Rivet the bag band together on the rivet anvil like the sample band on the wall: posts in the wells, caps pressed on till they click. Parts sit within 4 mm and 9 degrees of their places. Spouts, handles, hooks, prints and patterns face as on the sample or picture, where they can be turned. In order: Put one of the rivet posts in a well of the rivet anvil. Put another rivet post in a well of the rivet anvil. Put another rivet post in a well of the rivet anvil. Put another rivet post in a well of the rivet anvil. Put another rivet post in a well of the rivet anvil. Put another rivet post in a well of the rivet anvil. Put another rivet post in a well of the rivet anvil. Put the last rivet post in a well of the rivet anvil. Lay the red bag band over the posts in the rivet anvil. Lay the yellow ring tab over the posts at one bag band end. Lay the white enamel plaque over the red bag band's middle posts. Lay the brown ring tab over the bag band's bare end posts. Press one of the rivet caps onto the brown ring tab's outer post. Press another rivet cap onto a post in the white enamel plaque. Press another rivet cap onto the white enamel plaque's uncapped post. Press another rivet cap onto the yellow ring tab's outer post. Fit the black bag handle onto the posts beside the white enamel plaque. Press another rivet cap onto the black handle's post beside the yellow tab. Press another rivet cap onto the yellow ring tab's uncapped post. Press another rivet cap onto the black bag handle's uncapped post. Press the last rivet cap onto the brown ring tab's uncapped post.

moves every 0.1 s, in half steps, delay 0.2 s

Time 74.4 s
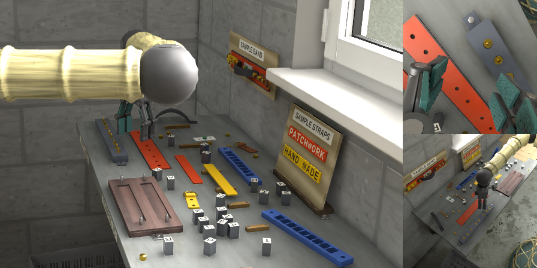C519 R463638655500600500417500556069e487570539

R509502516500462500500e501504516
R510502518502462499500e500500514
R510506518502464499500e501502512
R510506515501464502500e500506514
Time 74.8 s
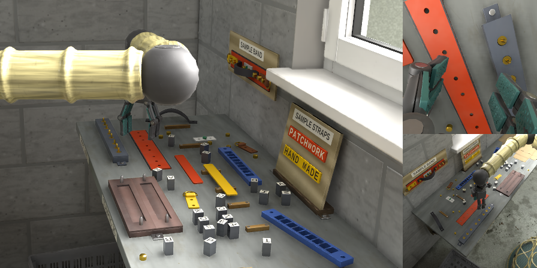C519 R465638659500600500405500531069e488571542

R511500516501464502500e501502509
R509508516500464500500e501506512
R508510514500464500500e501506512
R506510513500464500500e501506512
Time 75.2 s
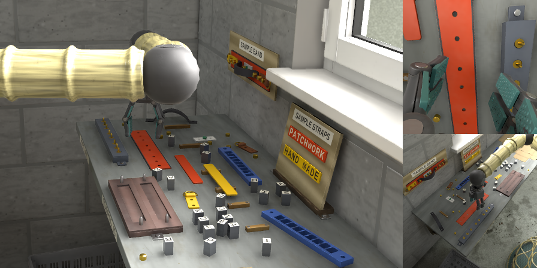C519 R468639662499600500400499504069e488572544

R506508513502470499500e500504507
R507512510502480499500e501506509
R505508507500488500500e501506504
hold
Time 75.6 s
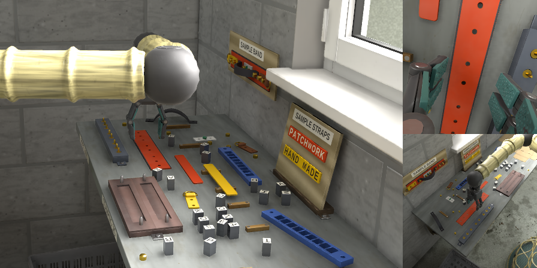C519 R469641665499600500402499478069e488573547

R498504501
hold
hold
R500508500
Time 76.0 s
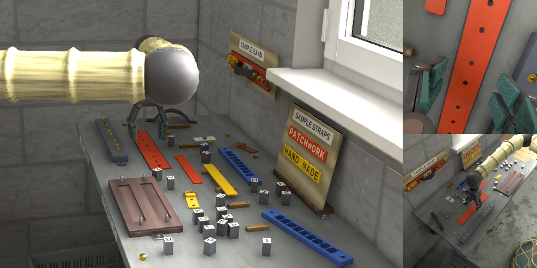C519 R470643666499600500404499473069e488574548

R501518502
R501524502
R501524502
R500524500e501516502
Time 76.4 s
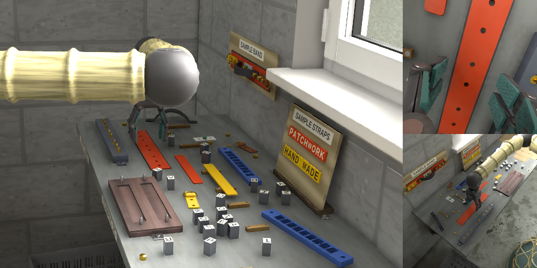C519 R470644666499600500404499473069e488574548

R500522500e500516500
R500518500
R500512500
hold
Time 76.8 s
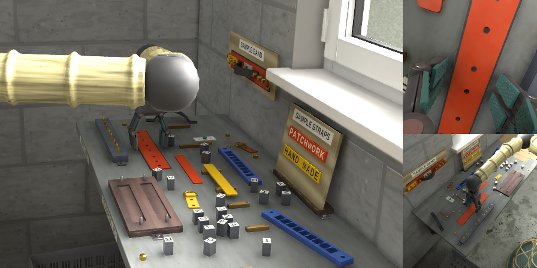C519 R470650666499600500404499473069e488577549

R500504500500502500481
hold
hold
hold
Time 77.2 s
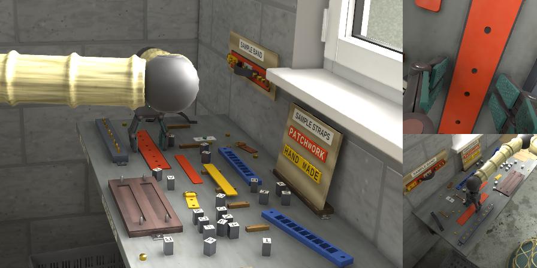C519 R471650666500600501404501474060e488577549

hold
R494508499500500503495
hold
hold
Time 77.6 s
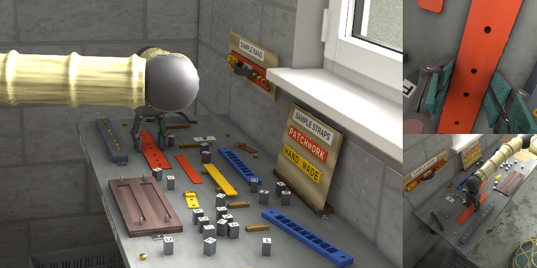C519 R471650666501600501404501474053e488577549

R497500500
R497492500
R497482500e500496497
R500472500e500496497
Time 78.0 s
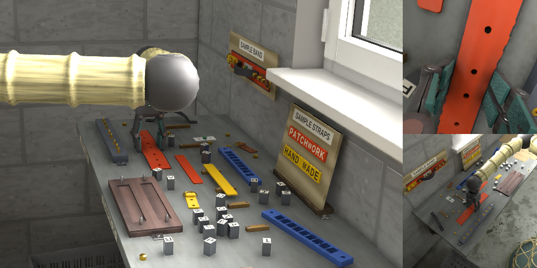C519 R471650666500600500404500473051e488576549

R500472500
R498474501
R498472501
R498472501
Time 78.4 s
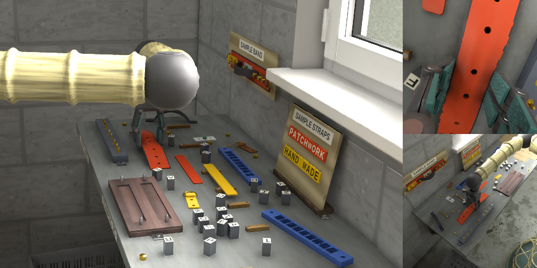C519 R470645666500600501404500474051e488574548

R498470501
R494464502e499486506
R486450505e499480508
R477442509e498472511
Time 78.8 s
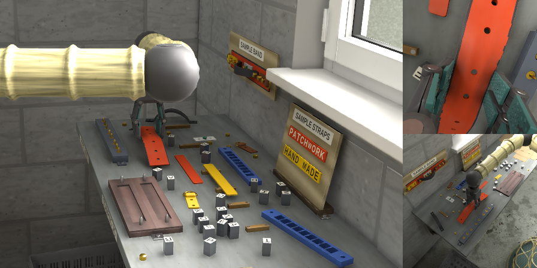C519 R470639666500600501404500474051e488571548

R453446520e498474528
R429462530e498480546
R418480536e496482557
R418494533498498501500e496492554
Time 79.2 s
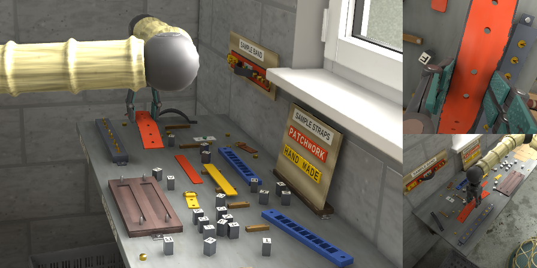C519 R464628668500600501404500474051e487566551

R432504525e496500547
R447508522500500500500e496500539
R464510515e496504529
R479510508e499508516
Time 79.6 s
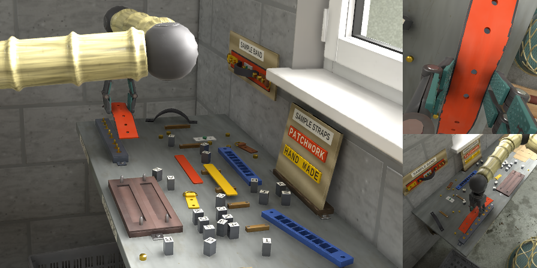C519 R447626676500600500404500473051e486564564

R492508503
hold
hold
hold
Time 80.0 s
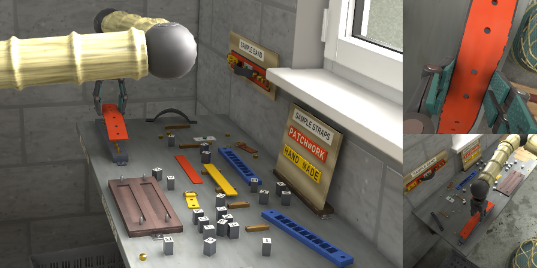C519 R443628678500600500404500473051e486565566

R500512503
R498524504
R500526503
R500520500
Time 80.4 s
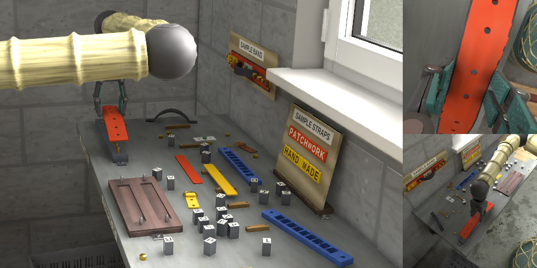C519 R442630678500600500404500473051e486565567

R500518500e502516499
R498516501
R500516500
R500516500
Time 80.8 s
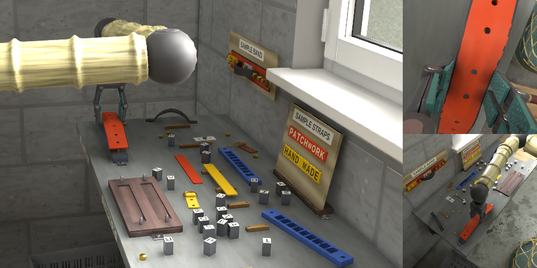C519 R442635678500600500404500473051e486568567

R500516500
R500516500
R500516500
R497516500e502514496
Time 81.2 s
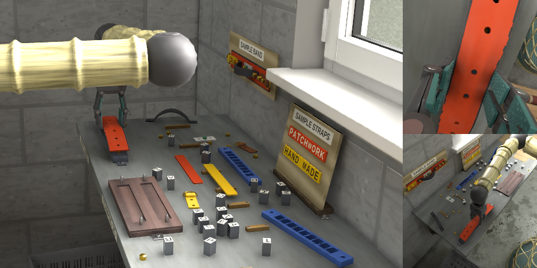C519 R443638678500600500404500473051e486570568

R498516501e502516496
R500516500
R500516500
R500514500
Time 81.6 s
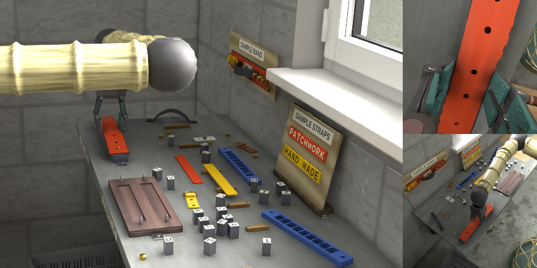C519 R442643678500600500404500473051e486573568

R500516500
R500514500
R498508501
hold
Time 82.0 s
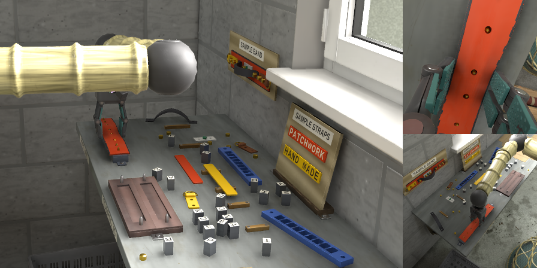C519 R443645678500600500404500473051e486574568

hold
R500500500
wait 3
R500500500500500500509
hold
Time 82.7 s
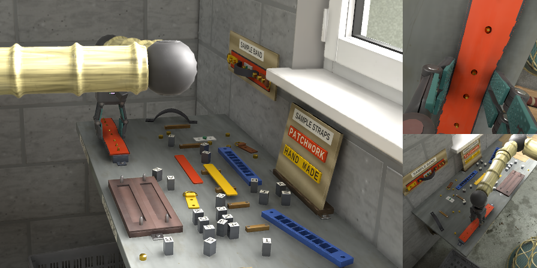C519 R443646678500600500404500473051e486574568

hold
hold
R500494500
R499478498
R506464488
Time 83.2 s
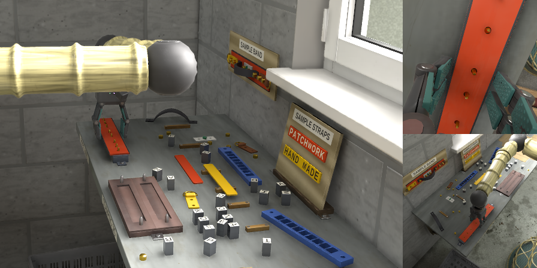C519 R443646678500600500404500473060e486574568

R522458462e506484449
R540464435500502500478e507486419
R549482417500504500500e507492398
R553496412e501498397
